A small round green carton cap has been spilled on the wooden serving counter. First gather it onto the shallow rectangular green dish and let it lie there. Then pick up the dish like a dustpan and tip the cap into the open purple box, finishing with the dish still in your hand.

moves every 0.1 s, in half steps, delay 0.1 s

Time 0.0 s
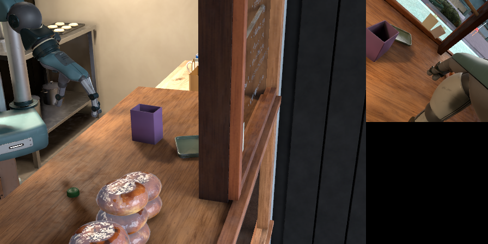C522 R434600521500600501589500455096t515488623i521606624m504606625e331522567

hold
Rm500498500
Ri498500500m500481499
Ri496500500m500456485
Ri495500500m501446462
Rm502460457
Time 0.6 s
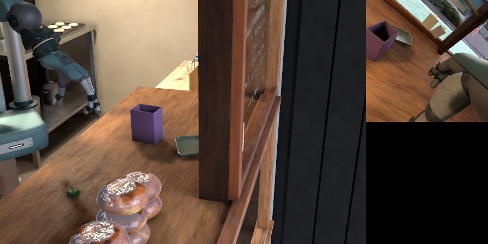C522 R434600521500600501589500455085t515488623i518605624m504571617e331522567

Ri498500500m502483470
hold
Rm500499494
Rt500501500i500499500m500500495
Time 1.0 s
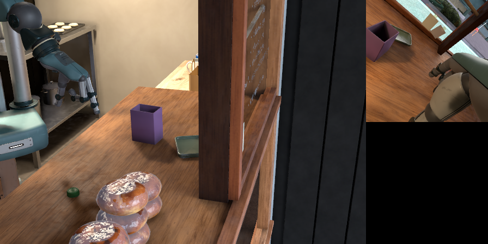C522 R434600521500600501589500455072t515488623i516605624m506543579e331522567

R509500498498498500500t500512501i500489501
R520500492498496502500t500513501i500487501
R535504479495492503500t500514501i500485501
R546508465491490502500t500513500i500486500
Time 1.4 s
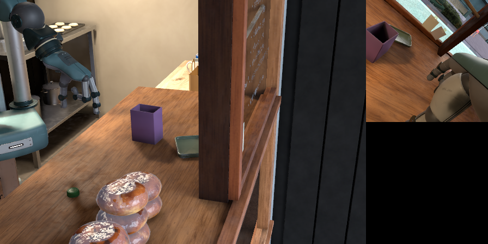C522 R436600520500600500590500456057t515498624i516595625m506544574e333522566

R545514450489492502500t500513500i500487500
R536518434487494501500t500503500i500499500
R520522425487496503500t500512499i500489499m500500498
R507528420487498503500t500503500i500497500m500500501
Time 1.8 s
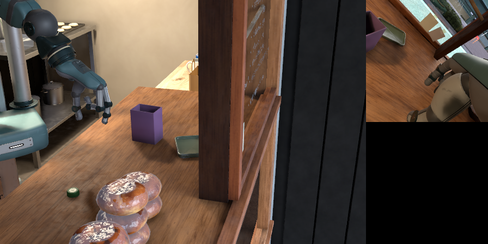C522 R446604508498600491593499462037t515511624i516582625m506544574e345520560

R495532419487500503500t500503500m500500501
R487532417487502503500m500500501
R480534420487502503500
R475536423487500505500
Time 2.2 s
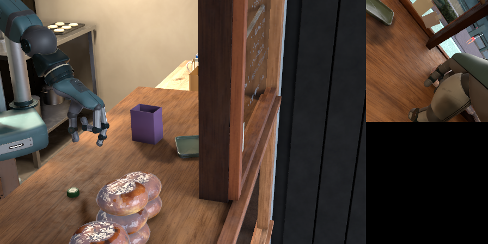C522 R445610491495598483593499462030t515515624i516578625m506544575e354521554

R474540431486498507500
R474540439486496507500
R480536457487494505500
R487528477489492506500
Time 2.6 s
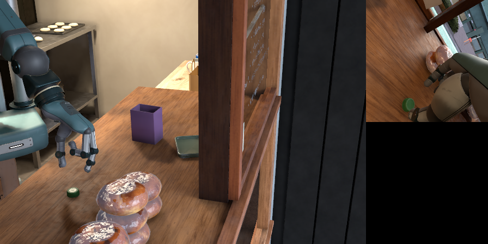C522 R441618478491596475593499464030t515515624i516578625m506544575e359522548

R492516490493494505500
hold
hold
R500502500500500500500t500502500i500499500
R500510498t500504500i500497500
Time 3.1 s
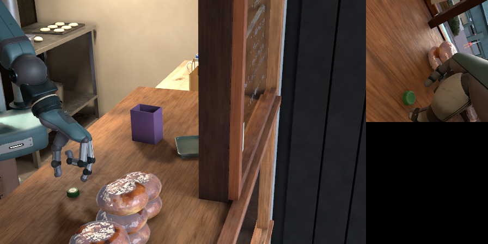C522 R439622475490595469595500468030t515515624i516578625m506544575e361523546

R503522495t501512498i501488498m500500497
R504532493t500505500i500496500m500500499
R501536494t499498500i499502500m500500501
R501530496t499495501
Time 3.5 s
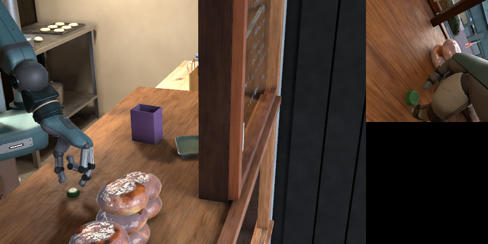C522 R440626474489595469595500468018t516524624i516570624m506544573e363524544

R500524498m500500501
hold
hold
hold
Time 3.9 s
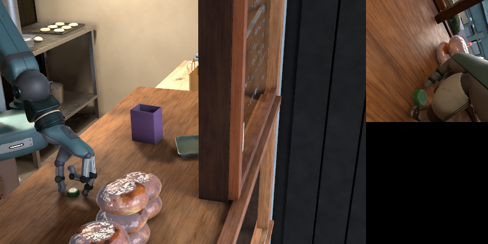C522 R440630473489595469595500468025t515519624i515575625m506544574e366524542

Rt500507500i500495500
R500506500t500513500i500489500
Ri500489500
Rt502511500i501488500
Rt502501500i501499500
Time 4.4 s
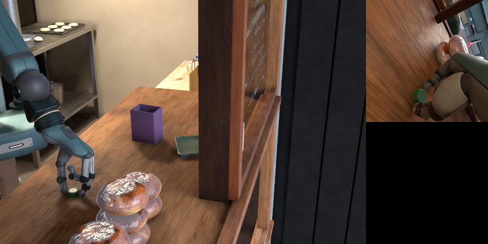C522 R440630473489595469595500468013t513527625i515568625m506543574e366524542

Rt502505498i501495498m500500499
Rt503510497i502490497m500500497
Rt502513496i502486496
Ri502487497m500500497
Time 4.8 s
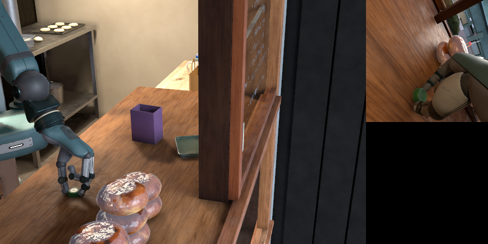C522 R440630473490595469595500468012t514528624i515567625m506544574e366524542

Rm500500497
Rt502512497m500500497
hold
Rm500500497
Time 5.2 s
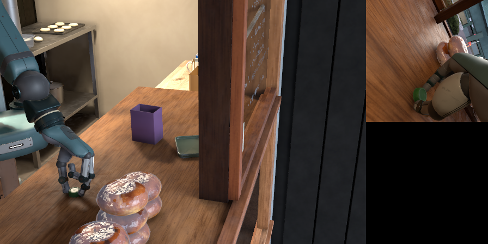C522 R440630473490595469595499468010t514530624i515566625m507544569e366524542

R500504502
R507492508502498500500m500500497
R519480516502494500500
R540472533500488500500t501510497i502489497m500500497
R559470549500484500500t501506498i501493498m500501498
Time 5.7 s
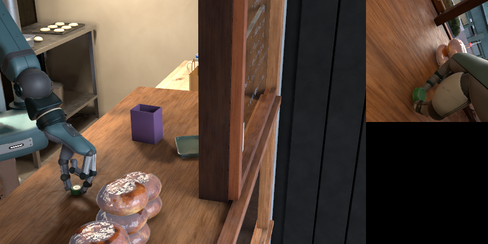C522 R442628475490595469595500469010t514530624i515566625m507544565e365524543

R573474558500480500500t501504499i501494499
R581482562500480500500t501506499m500501500
R582488566500480500500m500500501
R582490568500480500500t500508498i500492498
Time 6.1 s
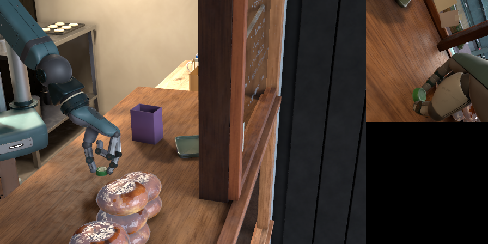C522 R454623484493595468598500481012t515529624i516566625m507545563e368524545

R582492568500480500500t500509498i501491498m500500499
R584494569500480498500t500510497i501489497
R584496569500482498500t501511497i502488496
R584498569500482500500t501512497i502487496
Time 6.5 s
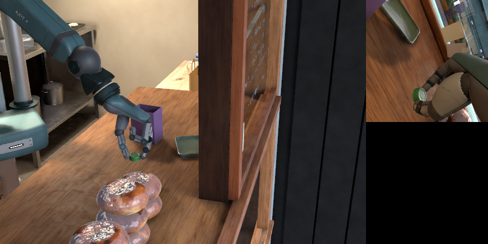C522 R473621499499595468600500497011t514529624i515566625m507545563e375527546

R582500568500482500500
R582502566500484498500
R578504566500484498500
R573506560500486498500
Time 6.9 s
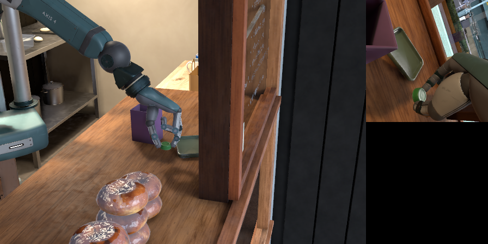C522 R490621513503595468600500510011t514529624i515565625m507545563e385531547

R555508548500490498500
R538510535500492500500t501511497i501490497
R519506518t501510498i501491498
Rt501505499i501495499
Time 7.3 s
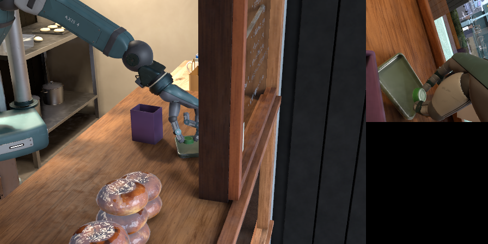C522 R503623523505595468598501518011t514529624i515565625m507545563e394535549

R500498502500500498500m500500501
hold
R500502500m500500502
R500512500
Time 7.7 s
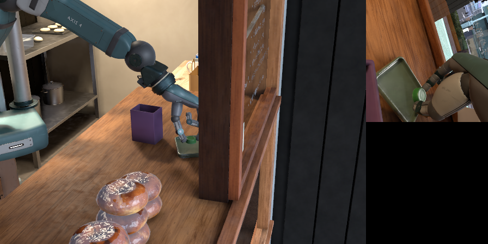C522 R504623524506595468598500519012t514529624i515566625m507545563e394536549

R500524498
R500528498
R500524498t500504499i500496499
R500514500t500501500i500499500
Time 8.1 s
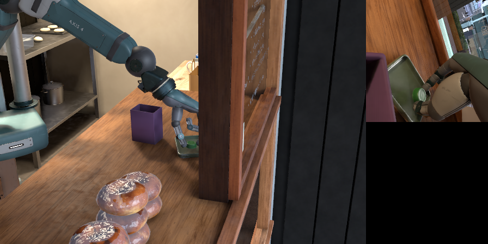C522 R504627523506595468598500519012t514529624i515566625m507545565e396537548

Rt500499500i500501500
Rt500497500i500503500
Rt500495500i500505500
Rt500494500i500506500m500499504
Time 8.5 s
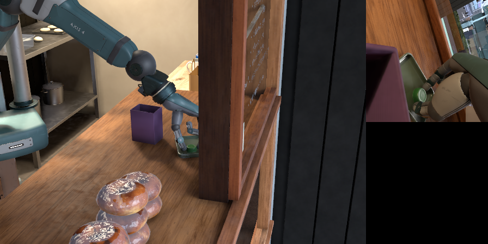C522 R504629523506595468598500519014t514527624i515568625m507545565e396537548

Rt501496500i500505500m500500506
Ri500504500m500500506
Ri500501500m500500505
hold
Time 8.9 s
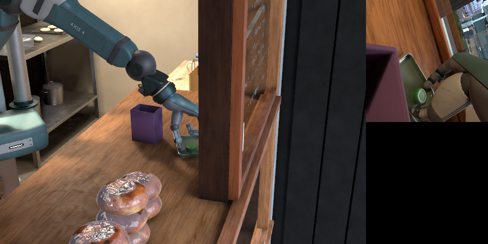C522 R504629523506595468598500519022t515522624i515573625m507544570e396537548

Rm500499502
hold
Rt500502500i500498500
R500498500t501506499i501494499m500500499
R500490500t501510498i501490498m500500497
R501480504t500498500i500501500m500500501
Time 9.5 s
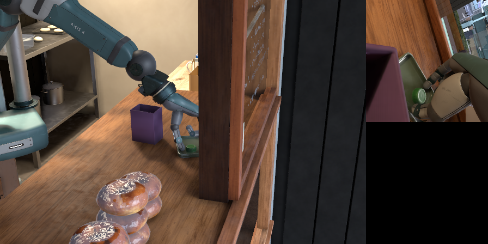C522 R504629523506595468598500519018t515524624i516571625m507543574e396537548

R501472513i499504501
R503474515502498500500t499493501i499505501
R502486511t500497501i500502501
Rt500499500
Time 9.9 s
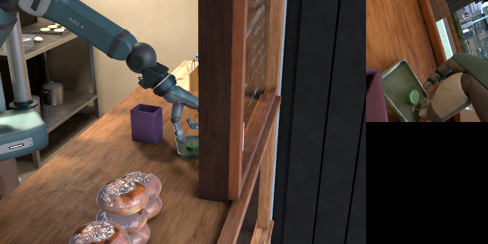C522 R504624525506595469598500519020t515523624i515572625m507543574e395536549

Ri500499500
Rt500498500i499501500
Rt500486500i499514500
Rt500475500i500525500
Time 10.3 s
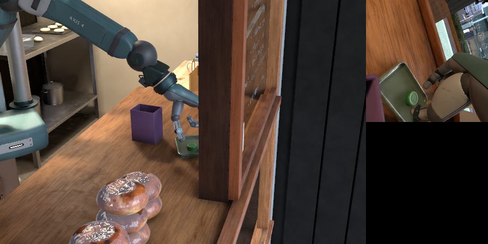C522 R504623526506595469598500519023t515520624i515573626m507543574e395536549

Rt501472499i501529498
Rt501480498
hold
Rt500495499
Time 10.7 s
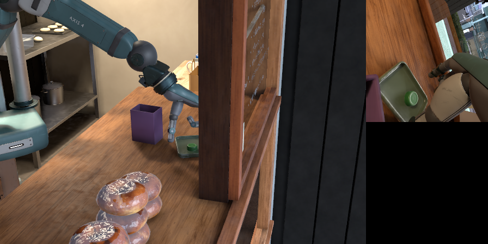C522 R504624526506595469598500519066t515492624i515603624m507543574e395536549

hold
hold
R499506504
R500516510502500500500
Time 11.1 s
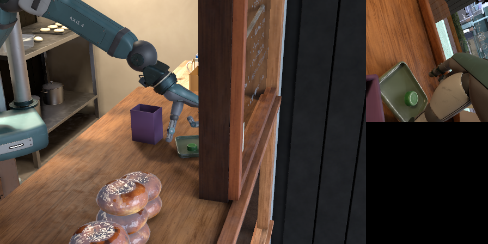C522 R504624526506595469598500519072t515487623i516605624m507543574e395536549

R499524512
R499528512502500500500
R500526508
R501518504
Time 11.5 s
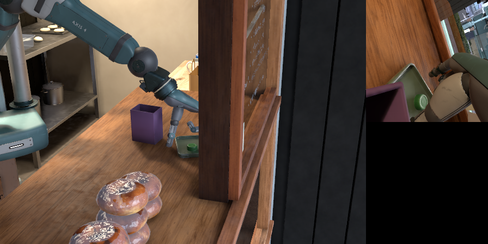C522 R504629528506595470598500519072t515487623i516605624m507543574e396537550

R500508500
hold
hold
Rt500512501i500489501
R500500500
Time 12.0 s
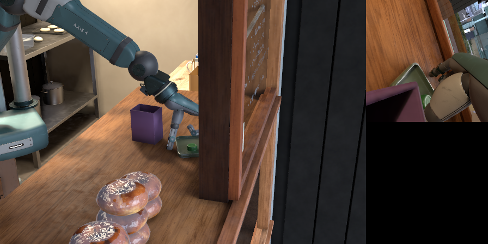C522 R505630529506595470598500519072t515487623i516605624m507543574e397538550

Rt500514501i500486501
Rt500509500i500492500
Rt500507501i500493501m500500499
Rt501513501i501487501m500500497
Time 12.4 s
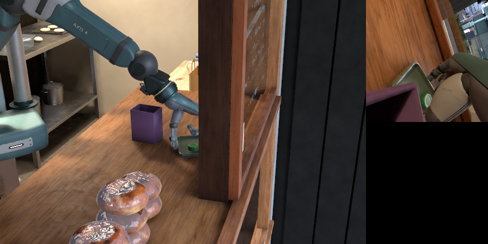C522 R505630529506595470598500519051t515501624i515591625m507543574e397538550

Rt501519501i501481501
Rm500500497
Rt501521499i501479499m500500497
Rm500500497
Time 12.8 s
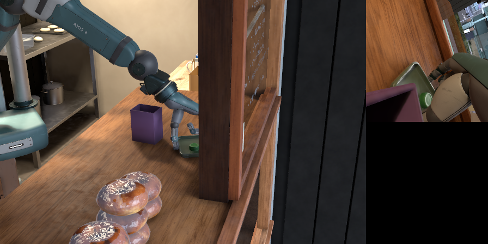C522 R505630529506595470598500519047t515504625i515589626m507543572e397538550

Rm500500497
Rm500500497
hold
R498494500502502500500t502521499m500500497
R498476500504504499500
R496448499509510498500
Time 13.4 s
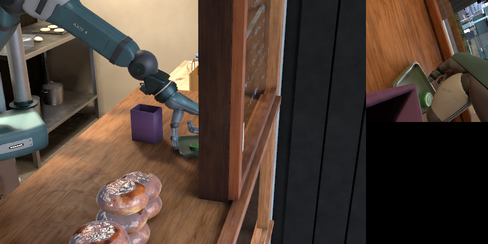C522 R504630529506595471598500519047t515504625i515588626m507543566e397538550

R489424502513518495500t501521499m500501498
R483418505520524494500
R478428508522526494500
R478438508524528493500
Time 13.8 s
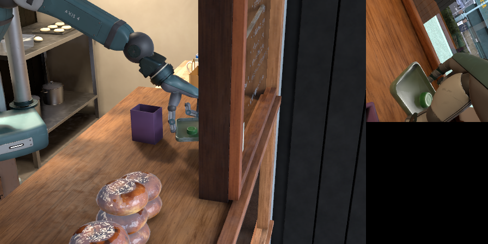C522 R503616530506598479600495507047t515504625i515588626m507544563e390533551

R478448508524528493500
R478454508524528493500
R478460508524528493500
R478464508524528493500
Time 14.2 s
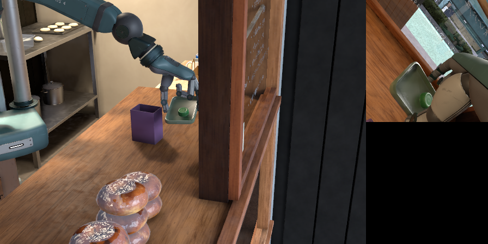C522 R498605532508600495598491485047t515504625i515588626m507544563e382529552

R478468508524528493500
R478472508524528493500
R478476508524526493500
R478476508524526493500
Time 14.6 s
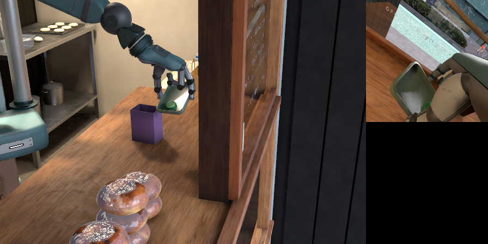C522 R494599534514599508593490466047t515504625i515588626m507544563e375525554

R480480506524526493500
R480482506524528493500
R480484506524528493500
R480486506524526493500
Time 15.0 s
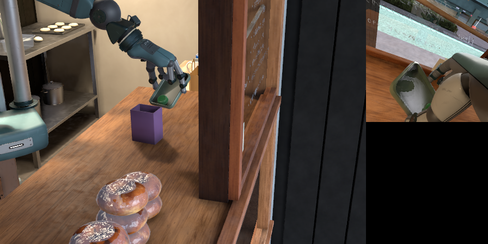C522 R490594537523594524583494444047t515504625i515588626m507544563e368523555

R480488506524526493500
R480490506526526493500t500521499m500501500
R482492506526526491500
R483492505526526491500
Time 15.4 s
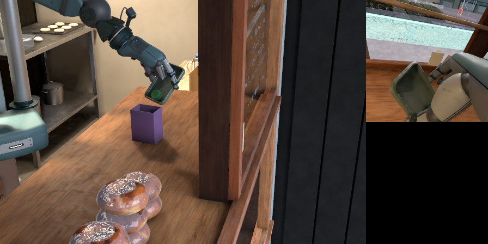C522 R486591538534587535570502429047t515504625i515588626m507545563e363522556

R483496505526526493500
R485496505526526493500
R487498505526524491500
R487500505526524491500
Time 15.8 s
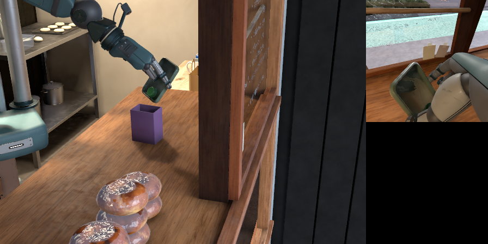C522 R483590540545578543557511419048t514504625i515588626m507545563e358521557

R487502505526524491500
R487502503526524491500
R489504504526524493500
R491506504528524494500
